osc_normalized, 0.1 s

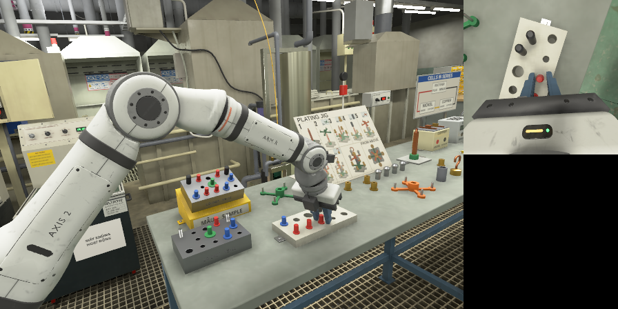R 743 -186 40, 42 4 -91, 7 -100 -1, 23. Base. Camera 139 -493 415, 66 71 -26, 71 -70 -9

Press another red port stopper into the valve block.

[0.000, 0.000, 0.000, 0.000, 0.000, 0.000, 1.00, 0.000, 0.000, 0.000]
